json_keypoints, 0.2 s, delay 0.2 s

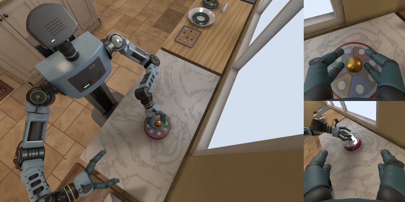R 535 -240 298, 16 84 -53, 89 -35 -30, 112, tips 19 -66 131, 19 66 131, -19 66 131, -19 -66 131. L 558 85 133, 71 -17 -68, -23 -97 0, 45, tips 19 31 131, 19 -30 131, -19 -32 131, -19 31 131. Base. Camera 647 -96 946, -25 30 -92, 75 66 1
{"right": {"points": [515.9, -340.8, 361.3, 476.4, -217.1, 317.9, 593.0, -263.8, 278.3], "thumb": [18.6, -65.8, 131.2], "index": [18.6, 65.7, 131.2], "middle": [-18.6, 65.7, 131.2], "ring": [-18.6, -65.7, 131.2]}, "left": {"points": [473.0, 104.8, 214.8, 550.9, 52.9, 132.9, 565.8, 116.5, 132.9], "thumb": [18.6, 31.0, 131.4], "index": [18.6, -30.5, 131.0], "middle": [-18.6, -31.6, 130.7], "ring": [-18.6, 31.1, 130.9]}, "base": [0.0, 0.0, 0.000]}

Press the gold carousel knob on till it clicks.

{"right": {"points": [515.7, -340.9, 361.3, 476.2, -217.3, 317.9, 592.9, -264.1, 278.4]}, "left": {"points": [472.7, 103.7, 245.8, 553.4, 64.4, 163.8, 562.4, 102.8, 163.7], "thumb": [18.6, 16.8, 131.4], "index": [18.6, -18.5, 131.0], "middle": [-18.6, -18.3, 130.8], "ring": [-18.6, 18.1, 130.9]}, "base": [-0.1, 0.0, 0.000]}
